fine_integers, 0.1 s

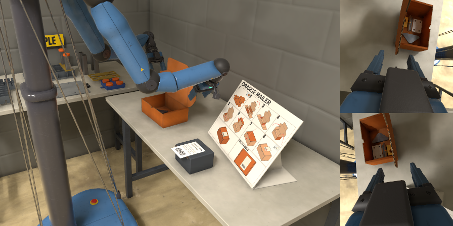R 551 -163 173, -2 60 -80, 100 1 -2, 75. L 542 199 173, 0 -60 -80, -100 -3 2, 66. Base. Camera -253 -1206 725, 47 76 -44, 86 -52 3
55097,-16330,17342,-18372,-18445,-5961,7479,54195,19923,17276,18847,-18125,6071,6630,0,0,0

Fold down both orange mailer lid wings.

55026,-14769,17406,-18375,-18432,-5985,3479,54226,18313,17239,18839,-18108,6102,3026,7,0,-3
